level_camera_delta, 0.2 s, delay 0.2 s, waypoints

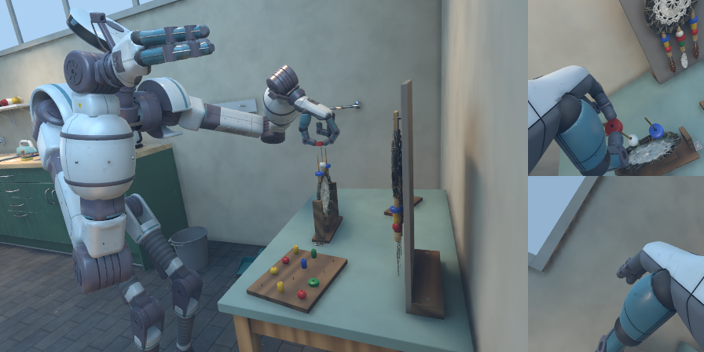R -98 -94 597, 99 -3 14, 15 9 -99, 119, tips 21 -14 152, 30 130 154, 6 130 155. L 164 200 1059, 2 100 0, -90 2 43, 10, tips 24 -36 133, 27 -77 135, 9 -56 79. Base. Camera 501, -3 25 97, 99 13 0

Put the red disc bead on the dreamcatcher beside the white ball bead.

R500500500t500500500i500500500m500500500 L502506500499500500490t501496499i501505498m500501501 B500500500
